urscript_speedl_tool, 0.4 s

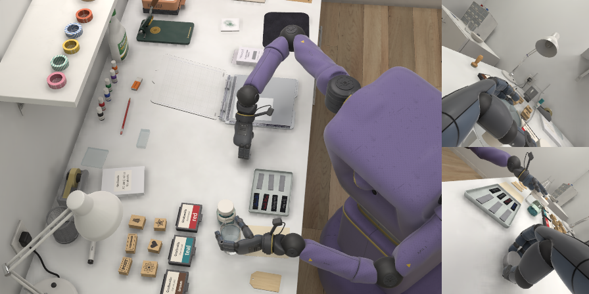R 10 1715 1303, 0 100 0, -25 0 -97, 22, tips 17 19 105, 26 57 106, 7 57 106. L -56 1638 955, -70 8 71, 71 0 70, 64, tips 17 7 105, 26 -73 106, 7 -73 106. Camera 1729, -4 79 61, 100 5 0

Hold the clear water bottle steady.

speedl(in_tool([-0.001, 0.000, -0.013, 0.00, 0.00, 0.00]), a=5) # right
rq_move(231) # right
set_thumb([0.000, 0.000, 0.000]) # right
set_index([0.000, 0.000, 0.000]) # right
set_middle([0.000, 0.000, 0.000]) # right
speedl(in_tool([0.000, 0.000, 0.000, 0.00, 0.00, 0.00]), a=5) # left
rq_move(73) # left
set_thumb([0.000, 0.000, 0.000]) # left
set_index([0.000, 0.015, 0.000]) # left
set_middle([0.000, 0.003, 0.000]) # left
